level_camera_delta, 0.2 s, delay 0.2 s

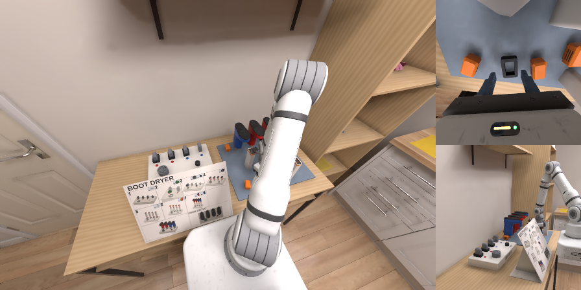R 249 730 428, 8 99 -15, 86 1 52, 55. Base. Head -17 47. Camera 792, 0 73 68, 100 0 0

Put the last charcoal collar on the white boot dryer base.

R504509501500500499500 B500500500
